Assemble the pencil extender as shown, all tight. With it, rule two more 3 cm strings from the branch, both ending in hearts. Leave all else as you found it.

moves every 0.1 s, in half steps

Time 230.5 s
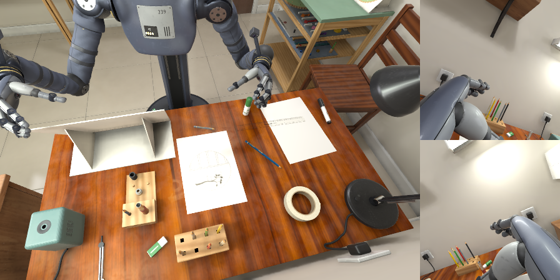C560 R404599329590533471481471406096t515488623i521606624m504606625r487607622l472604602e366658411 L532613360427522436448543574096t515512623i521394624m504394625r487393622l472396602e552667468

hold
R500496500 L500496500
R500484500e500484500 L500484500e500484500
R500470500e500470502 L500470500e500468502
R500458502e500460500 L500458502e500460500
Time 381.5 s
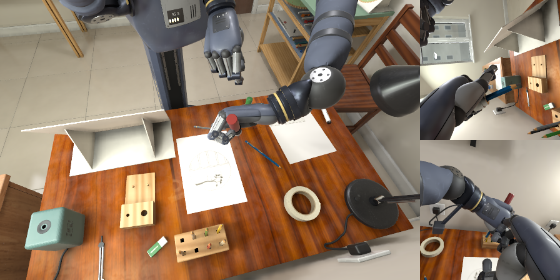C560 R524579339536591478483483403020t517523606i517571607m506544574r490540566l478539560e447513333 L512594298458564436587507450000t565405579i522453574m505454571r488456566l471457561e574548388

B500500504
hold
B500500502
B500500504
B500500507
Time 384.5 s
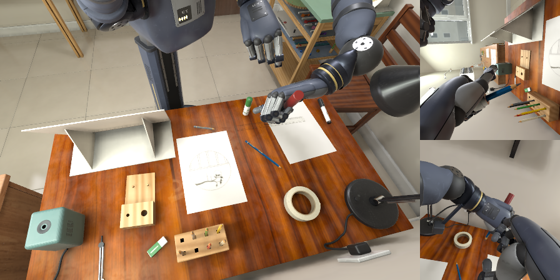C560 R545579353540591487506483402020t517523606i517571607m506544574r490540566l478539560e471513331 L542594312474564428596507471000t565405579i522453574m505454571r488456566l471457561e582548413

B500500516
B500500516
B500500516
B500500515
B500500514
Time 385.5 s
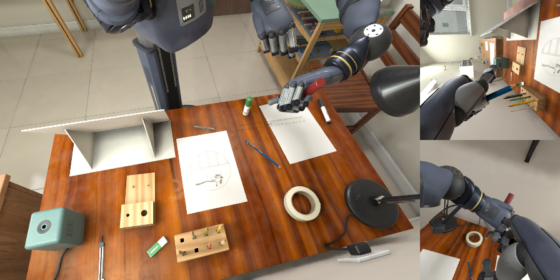C560 R553579361541591490515483403020t517523606i517571607m506544574r490540566l478539560e482513332 L554594319481564426598507480000t565405579i522453574m505454571r488456566l471457561e585548424

hold
B500500502
B500500505
B500500508
B500500510
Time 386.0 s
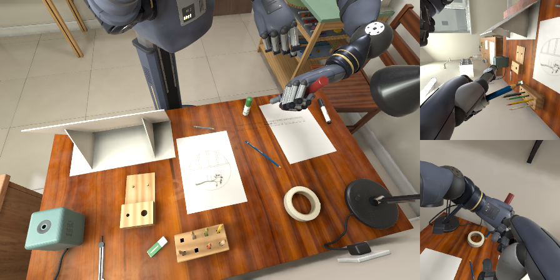C560 R554579362541591491517483403020t517523606i517571607m506544574r490540566l478539560e483513332 L556594320482564425598507482000t565405579i522453574m505454571r488456566l471457561e585548426

B500500512
B500500514
B500500515
B500500516
B500500516
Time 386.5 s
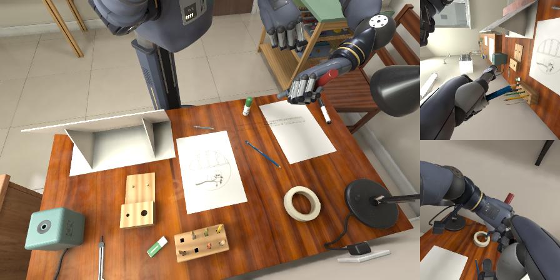C560 R558579367542591494522483404020t517523606i517571607m506544574r490540566l478539560e489513333 L563594326486564424599507488000t565405579i522453574m505454571r488456566l471457561e585548432

B500500516
B500500516
B500500515
B500500513
B500500512
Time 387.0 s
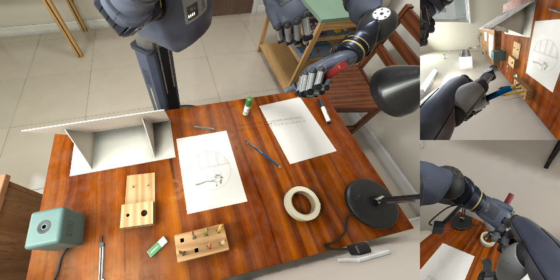C560 R562579372542591496527483405020t517523606i517571607m506544574r490540566l478539560e495513334 L569594331491564424600507493000t565405579i522453574m505454571r488456566l471457561e586548439

B500500510
B500500508
B500500505
hold
B500500502
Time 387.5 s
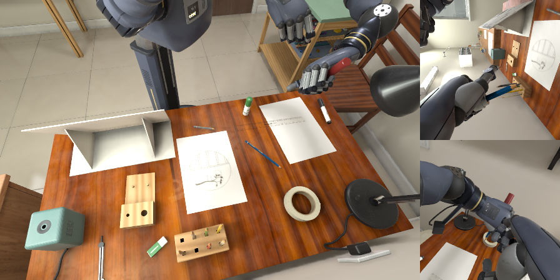C560 R564579374542591497530483406020t517523606i517571607m506544574r490540566l478539560e498513335 L571594333492564424600507495000t565405579i522453574m505454571r488456566l471457561e586548442

B500500506
B500500510
B500500512
B500500510
hold
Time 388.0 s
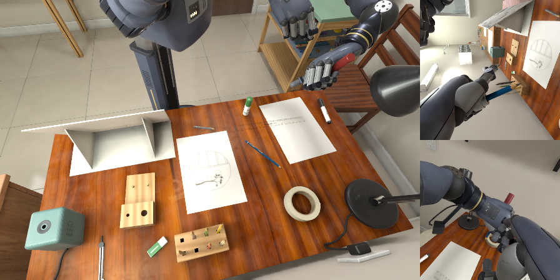C560 R566579378542591498533483407020t517523606i517571607m506544574r490540566l478539560e501513336 L575594337495564423600507499000t565405579i522453574m505454571r488456566l471457561e585548445

hold
hold
B500500500
hold
hold
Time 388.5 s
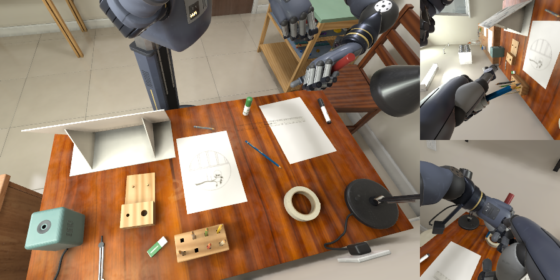C560 R566579378542591498533483407020t517523606i517571607m506544574r490540566l478539560e502513336 L575594337495564423600507499000t565405579i522453574m505454571r488456566l471457561e585548446

hold
R500502500
R498510501501500502500
R499522503
R500544506500500506500
R499564511499500511500
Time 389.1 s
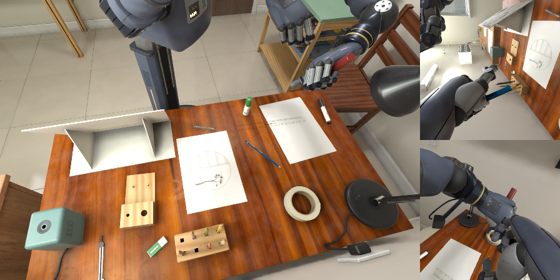C560 R565584378540592499533484407020t517523606i517571607m506544574r490540566l478539560e505515337 L575594337495564423600506499000t565405579i522453574m505454571r488456566l471457561e585548446

R500582513500500513500
R498594513500498513500
R496600514501498515500
R498600513501500515500
R501600508501500515500e545554521
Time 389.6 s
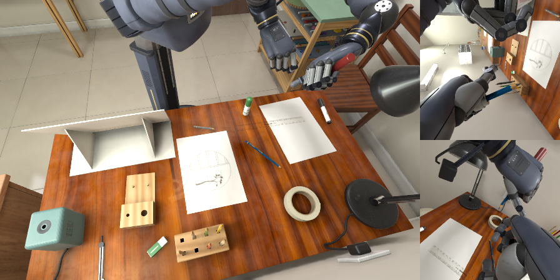C560 R565610382527596499536489407020t517523606i517571607m506544574r490540566l478539560e519528341 L575594337495564423600506499000t565405579i522453574m505454571r488456566l471457561e585548446

R504600505501498515500e541562514
R507600502500498513500e537588498
R509600495500500513500e528606484
R513600489501500515500e517606482
R518598484501498515500e507604483
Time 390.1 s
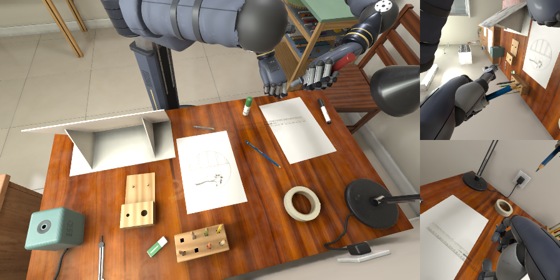C560 R567638382514599499537494407020t517523606i517571607m506544574r490540566l478539560e527553341 L575595337495564423600506499000t565405579i522453574m505454571r488456566l471457561e585548446

R521596480500498513500e498602482 Le499500498
R521592476500500513500e494592487
R521582476501500510500e491574492
R518568479501500508500e491566497
R512548485500500506500e494546500
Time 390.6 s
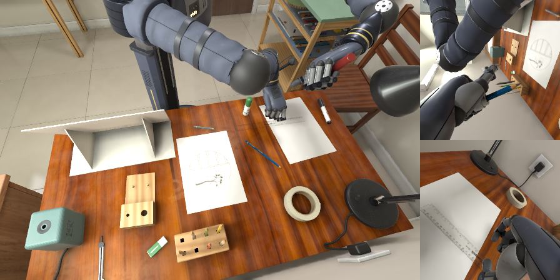C560 R572663376502600500539499408020t517523606i517571607m506544574r490540566l478539560e526577338 L575595337495564423600507499000t565405579i522453574m505454571r488456566l471457561e585548446

R508528491e496524499
R505510496
R502502499500500500500
hold
hold
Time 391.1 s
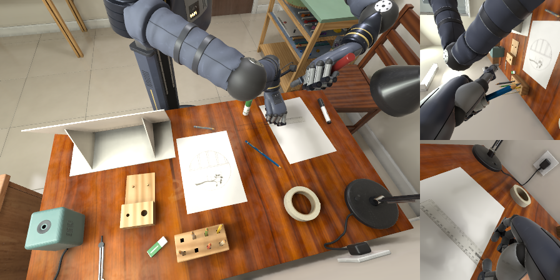C560 R573667374500600500538500408020t517523606i517571607m506544574r490540566l478539560e526580338 L575594337495564423600507499000t565405579i522453574m505454571r488456566l471457561e585548446

R498508501
R499518503
R499530503
R499536503
R501530502
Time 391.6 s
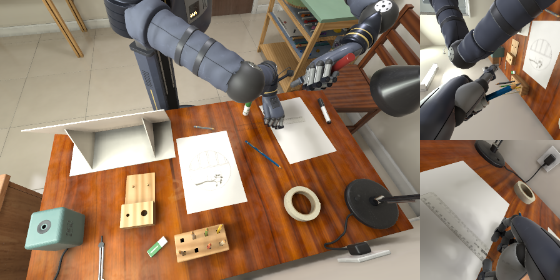C560 R573673375500600500539500408020t517523606i517571607m506544574r490540566l478539560e526584340 L575594337495564423600507499000t565405579i522453574m505454571r488456566l471457561e585548446

R500520500
R499516498
R498514501
hold
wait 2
Rt500504500i500496501
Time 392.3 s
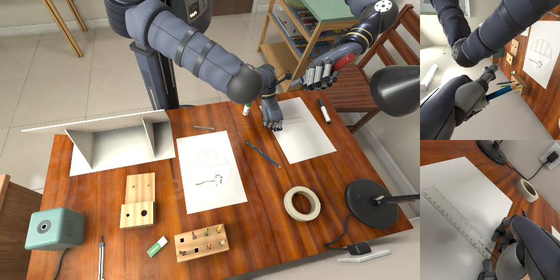C560 R573677375500600500538500408020t517523606i517571607m506544574r490540566l478539560e526586341 L575594337495564423600507499000t565405579i522453574m505454571r488456566l471457561e585548446

Rt500505500
Rt500503500i500496500
Rt500500499i500499500
Rt500502499i500497499m500500498r500500498l501500498
Rt501504499i501496499m500500497r500500497
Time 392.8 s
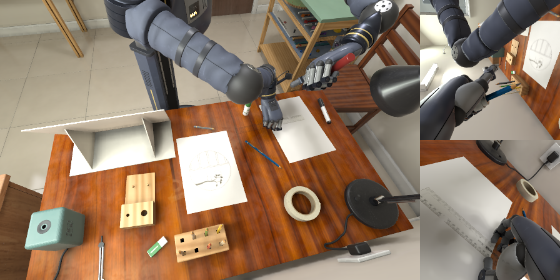C560 R573677375500600500538500408015t517526606i517568607m506544574r490540566l479539559e526586341 L575594337495564423600507499000t565405579i522453574m505454571r488456566l471457561e585548446

Rt501505499i501496499m500500497r500500497l501500497
Ri501495499m500500497r500500497
Rt500505499m500500497r500500497l501500497
Rm500500497r500500497
Rm500500497r500500497l500500498
